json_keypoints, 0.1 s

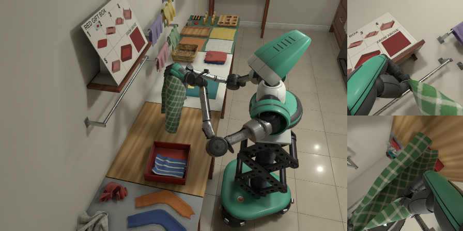R 577 -50 315, -9 84 53, 22 54 -81, 0, tips 14 42 124, 22 50 126, 3 50 126, -12 46 122, -28 49 109. L 590 63 488, 75 -30 -59, -54 22 -81, 0, tips 14 -44 124, 22 -50 126, 6 -50 126, -12 -47 122, -28 -49 109. Base. Camera 209 1222 1303, 22 -70 -68, -97 -26 -6
{"right": {"points": [588.2, -150.9, 251.4, 575.0, -55.3, 323.4, 579.5, -44.5, 307.2], "thumb": [13.6, 42.2, 124.4], "index": [22.0, 49.8, 125.5], "middle": [3.5, 49.8, 125.9], "ring": [-12.2, 46.5, 121.9], "little": [-27.8, 49.3, 109.4]}, "left": {"points": [499.7, 99.4, 558.4, 584.3, 65.6, 479.7, 595.2, 61.2, 495.8], "thumb": [14.2, -44.3, 123.8], "index": [22.5, -50.4, 125.7], "middle": [5.7, -50.2, 125.9], "ring": [-12.4, -46.8, 121.8], "little": [-27.6, -49.3, 109.1]}, "base": [0.0, 0.0, 0.000]}

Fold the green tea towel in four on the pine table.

{"right": {"points": [592.8, -170.9, 270.3, 581.3, -68.0, 331.7, 588.4, -59.3, 315.1], "thumb": [21.3, 85.0, 96.9], "index": [17.6, 24.4, 111.7], "middle": [5.6, 35.9, 117.3], "ring": [-12.2, 46.4, 122.0], "little": [-27.7, 49.3, 109.4]}, "left": {"points": [510.7, 98.2, 555.9, 595.7, 67.9, 476.2, 607.0, 63.9, 492.2], "thumb": [21.2, -84.5, 97.6], "index": [17.4, -24.6, 112.0], "middle": [4.8, -36.5, 118.3], "ring": [-12.4, -47.4, 121.7], "little": [-27.6, -49.2, 109.1]}}
